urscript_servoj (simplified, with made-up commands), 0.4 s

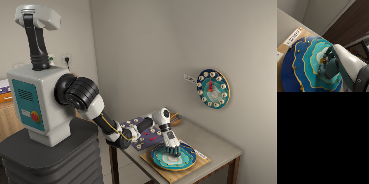R joints 26 4 61 -28 -105 117, 437 -368 835, -1 1 -100, -54 -84 0, 11, tips 18 28 107, 17 65 108, 7 45 62, -10 43 56, -22 42 51. Torso joints 440. Base. Camera -628 -844 1729, 77 49 -41, 53 -85 -4
servoj([0.4470, 0.0745, 1.0647, -0.4931, -1.8348, 2.0411])
rq_move(225)
set_thumb([0.018, 0.028, 0.107])
set_index([0.017, 0.065, 0.108])
set_middle([0.007, 0.045, 0.062])
set_ring([-0.010, 0.043, 0.056])
set_little([-0.022, 0.042, 0.051])
set_torso([0.440])
set_base([0.000, 0.000, 0.0000])

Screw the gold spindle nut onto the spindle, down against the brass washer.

servoj([0.1899, 0.0906, 1.4154, -0.5454, -1.4859, 1.4001])
rq_move(205)
set_thumb([0.017, 0.024, 0.107])
set_index([0.016, 0.070, 0.107])
set_middle([0.007, 0.044, 0.069])
set_ring([-0.010, 0.041, 0.061])
set_little([-0.021, 0.040, 0.056])
set_base([0.000, 0.000, -0.0003])
